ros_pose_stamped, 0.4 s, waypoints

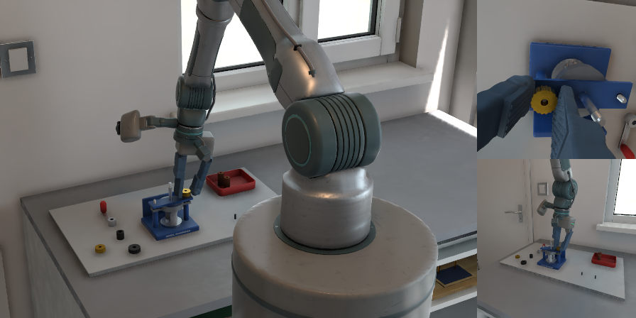R 611 10 106, 2 14 -99, 20 97 14, 22. Base. Camera -914 680 977, 80 -43 -43, -47 -88 1
pose: {position: {x: 0.6108, y: 0.0104, z: 0.1058}, orientation: {x: 0.102, y: 0.992, z: 0.070, w: 0.004}}
gripper: {position: 0.0221}
base: {forward: 0.0000, left: 0.0000, turn_left: 0.000}

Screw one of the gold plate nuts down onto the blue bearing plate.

pose: {position: {x: 0.6191, y: 0.0048, z: 0.1065}, orientation: {x: 0.518, y: 0.852, z: 0.060, w: 0.035}}
gripper: {position: 0.0135}
base: {forward: 0.0002, left: 0.0001, turn_left: 0.000}
